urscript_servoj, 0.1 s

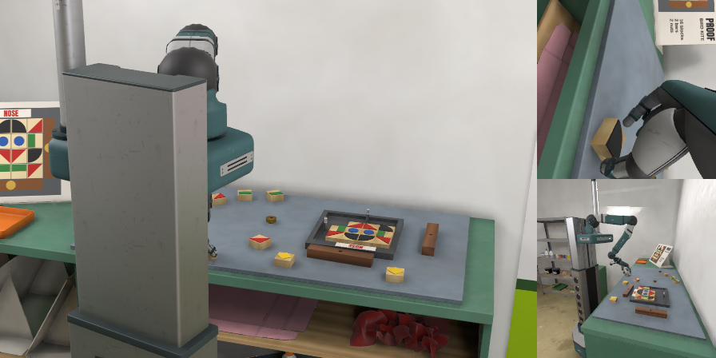R joints -33 83 135 -87 -48, 323 154 41, 52 -19 -83, 36 93 1, 32, tips 15 15 124, 15 79 125, 7 44 74. Torso joints 859. Base. Camera -1081 -833 821, 82 47 -33, 51 -86 2
servoj([-0.5759, 1.4561, 2.3518, -1.5155, -0.8321])
rq_move(171)
set_thumb([0.015, 0.015, 0.124])
set_index([0.015, 0.079, 0.125])
set_middle([0.007, 0.044, 0.074])
set_torso([0.859])
set_base([0.000, 0.000, 0.0000])

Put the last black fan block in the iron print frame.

servoj([-0.5500, 1.3551, 2.3803, -1.3505, -0.6308])
set_index([0.015, 0.078, 0.125])
set_base([0.000, 0.000, -0.0002])
